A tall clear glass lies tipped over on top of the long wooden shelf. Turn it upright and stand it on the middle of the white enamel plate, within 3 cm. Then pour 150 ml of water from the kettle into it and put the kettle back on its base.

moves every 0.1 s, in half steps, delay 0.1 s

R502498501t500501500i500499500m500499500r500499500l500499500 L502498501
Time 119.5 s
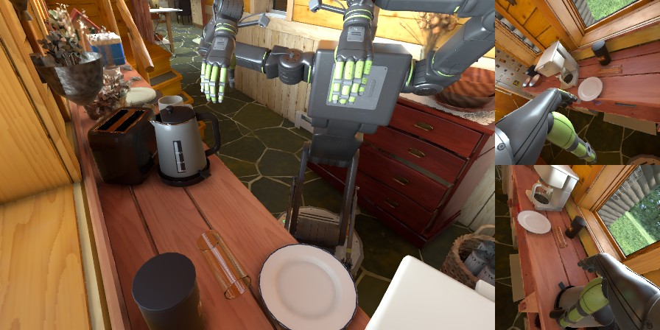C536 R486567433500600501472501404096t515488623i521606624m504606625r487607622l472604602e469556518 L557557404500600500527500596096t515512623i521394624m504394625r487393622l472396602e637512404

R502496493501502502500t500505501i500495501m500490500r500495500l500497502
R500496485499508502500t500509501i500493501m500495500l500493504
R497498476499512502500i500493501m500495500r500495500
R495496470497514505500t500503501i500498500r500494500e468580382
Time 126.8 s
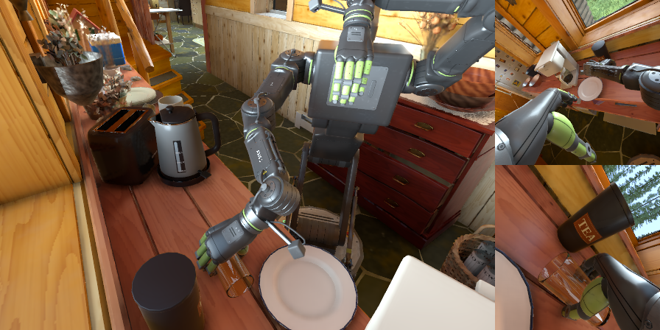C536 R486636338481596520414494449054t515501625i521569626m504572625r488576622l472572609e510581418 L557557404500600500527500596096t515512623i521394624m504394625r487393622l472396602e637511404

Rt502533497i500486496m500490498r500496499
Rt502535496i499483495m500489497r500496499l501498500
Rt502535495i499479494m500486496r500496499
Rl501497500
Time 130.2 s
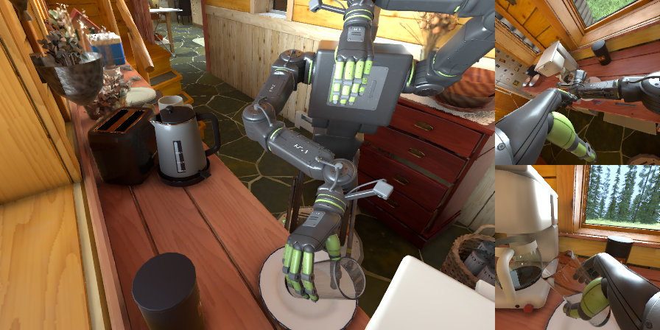C536 R532614311506575434414470459047t515507624i521568626m503569626r487572621l472569609e511586419 L557557403500600500527500596096t515512623i521394624m504394625r487393622l472396602e637511404

R495480535478516473500
R488482543480518475500
R486482544479516477500
R488484543475516478500e476522524
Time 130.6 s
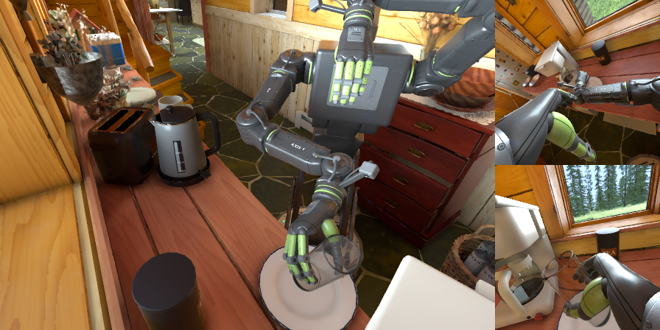C536 R532610317510561421405481473047t515507624i521568626m504569626r487572621l472569609e506591423 L557557404500600500527500596096t515512623i521394624m504394625r487393622l472396602e637511404

R495486539473516479500e485522519
R503488530473514479500
R510496520474512483500e510538512
R514498513477510486500e522546510
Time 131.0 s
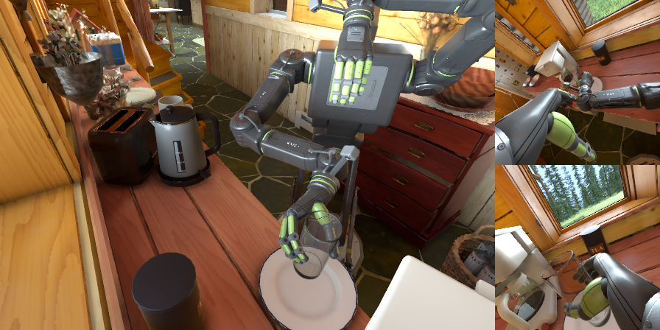C536 R530607324509542410401493487047t515507624i521568626m504569626r487572621l472569609e502596428 L557557404500600500527500596096t515512623i521394624m504394625r487393622l472396602e637511404

R517500508482506489500e525540507
R513500502488504493500e520528505
Rt500533495r500498500
R502498501498500499500
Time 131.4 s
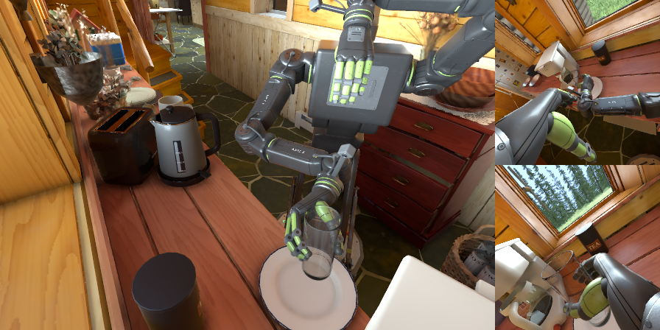C536 R533607326507529404400499493047t515507624i521568626m504569626r487572621l472569609e507604430 L557557403500600500527500596096t515512623i521394624m504394625r487393622l472396602e637511404

hold
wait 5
R502498501
hold
hold
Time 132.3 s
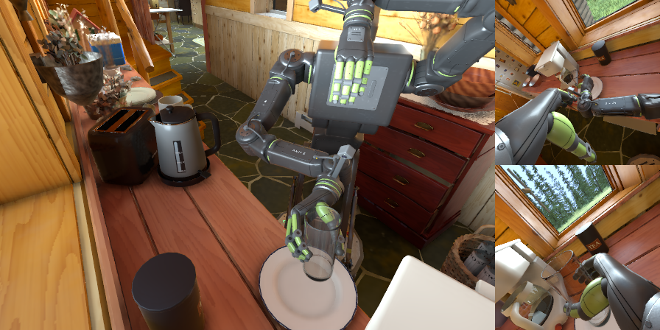C536 R533608325507528404400500493047t515507624i521568626m504569626r487572621l472569609e507605430 L557557404500600500527500596096t515512623i521394624m504394625r487393622l472396602e637511404

hold
R500504500501500504500t501533496
R498514499502500506500e509514504
R495528497502500508500e517528508
R495534497502502506500e520532511
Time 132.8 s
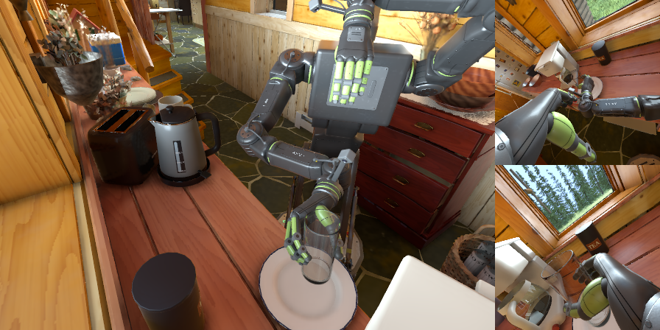C536 R532610325506529404400497493047t516507624i521568626m504569626r487572621l472569609e508606430 L557557404500600500527500596096t515512623i521394624m504394625r487393622l472396602e637511404

R498530499502500506500e517526510
R500520500e512518507
R500510500e507510504
hold
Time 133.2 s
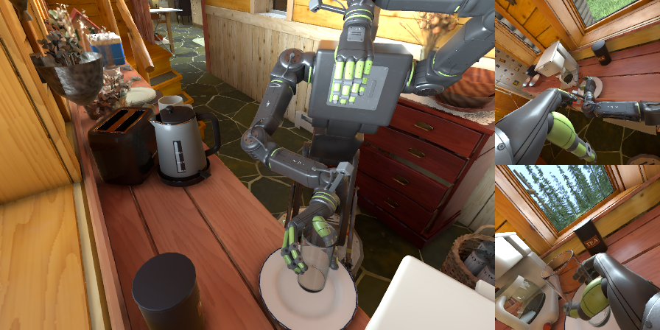C536 R531617324505530405400494493047t516507624i521568626m504569626r487572621l472569609e511612432 L557557403500600500527500596096t515512623i521394624m504394625r487393622l472396602e637511404

hold
Rm501484493
hold
R503500503
R501502504e509512504
R501506502e514516504
R501508502e512514505
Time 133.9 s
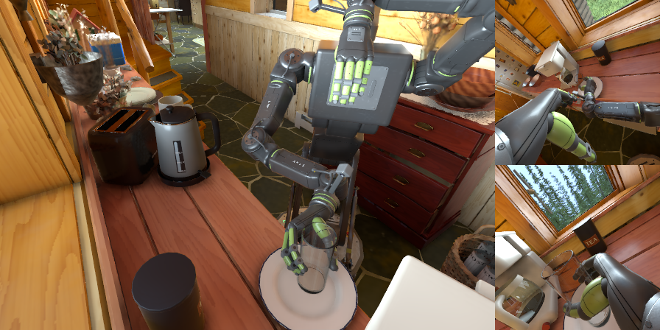C536 R531618324505530405400494493047t516507624i521567626m504569625r487572621l472569609e512613433 L557557403500600500527500596096t515512623i521394624m504394625r487393622l472396602e637511404

R501506502
R502508501
R502506501
R503506503
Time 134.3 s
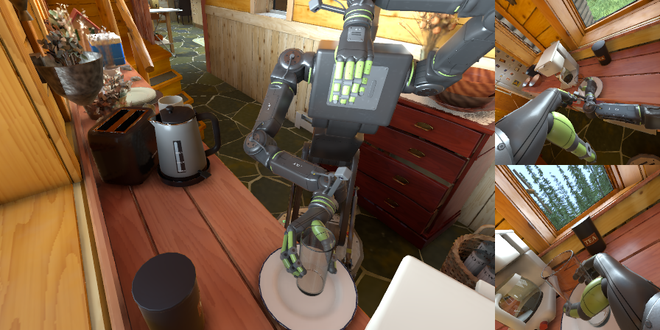C536 R531620324505530405400494493047t516507624i521567626m504569625r487572621l472569609e513616434 L557557404500600500527500596096t515512623i521394624m504394625r487393622l472396602e637511404

R503506503
R501508502
R501496502
hold
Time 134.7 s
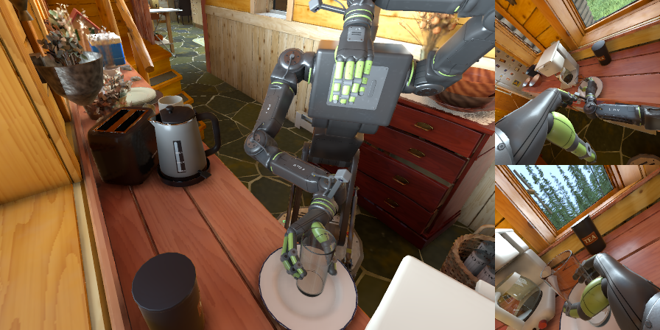C536 R531621324505530405400494493047t516507624i521567626m504569625r487572621l472569609e514616434 L557557404500600500527500596096t515512623i521394624m504394625r487393622l472396602e637511404

hold
hold
hold
hold
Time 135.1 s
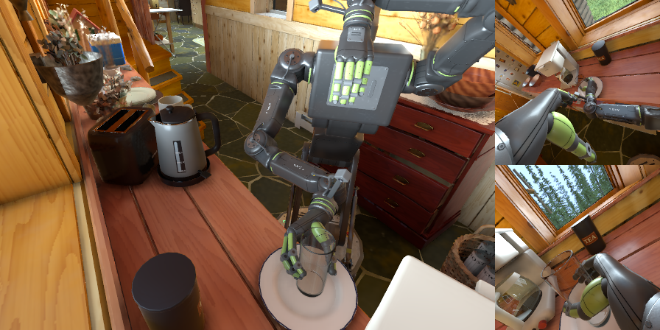C536 R531621324505530405400494493047t516507624i521567626m504569625r487572621l472569609e514616434 L557557403500600500527500596096t515512623i521394624m504394625r487393622l472396602e637511404

Rt499527497i499485495m501488495
Rt499510500i500494499m500495498r500499500l500499500
Rt500499500i500501500m500501500r500501500l500501500
Rt500497500i500503500m500503500r500503500l500503500
Rt500496500i500505500m500505500r500506500l500505500
Rt500487500i500524499m500519500r500518500l500522499
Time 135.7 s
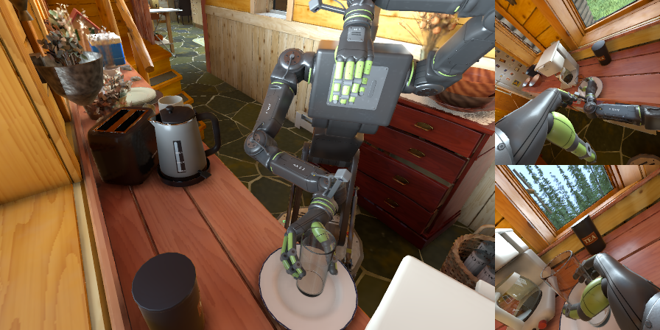C536 R531621324505530405400494493051t516504624i521570626m504571626r487573621l472570609e514616434 L557557404500600500527500596096t515512623i521394624m504394625r487393622l472396602e637511404

Rt500486499i500526499m500519500r500520500l499524497
Rt499494500i500519499m500518500l500518497
Rt499504500
Rt499508501
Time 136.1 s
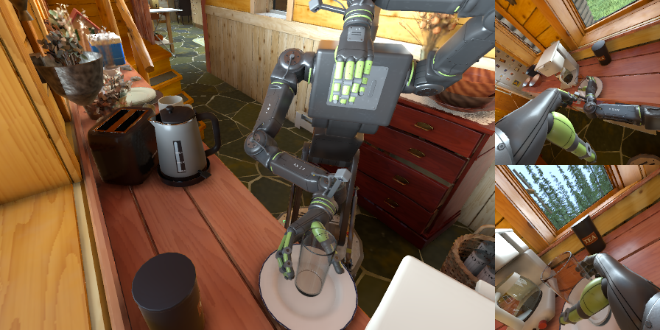C536 R531621324505530405400494493086t516491624i521594625m504590626r487593622l472593608e514616434 L557557404500600500527500596096t515512623i521394624m504394625r487393622l472396602e637511404

Ri500499500
Rt500503500
hold
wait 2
R501498516t500496500i500505501m500505500r500505500l500504498
